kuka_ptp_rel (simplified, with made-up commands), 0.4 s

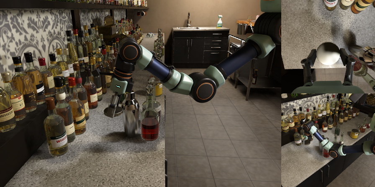R joints -18 49 79 -6 -111 15, 596 172 215, 31 0 -95, 1 -100 0, 69. Torso joints 225. Base. Camera 409 885 560, 11 -93 -36, -99 -11 -2

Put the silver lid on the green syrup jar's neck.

PTP_REL {A1 3.93, A2 10.22, A3 -7.51, A4 0.82, A5 -2.20, A6 -3.72}
GRIP(59.6)
